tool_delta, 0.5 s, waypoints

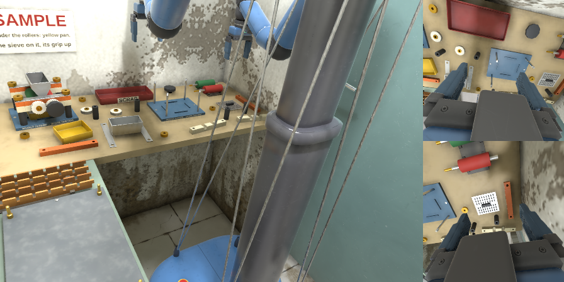R 157 358 1353, 0 100 0, 86 0 51, 94. L -214 296 1217, -1 100 1, 86 0 52, 94. Base. Camera 572, 6 51 86, 99 -12 0

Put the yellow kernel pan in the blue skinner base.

R500500500 L452421553500500496454 B500500500
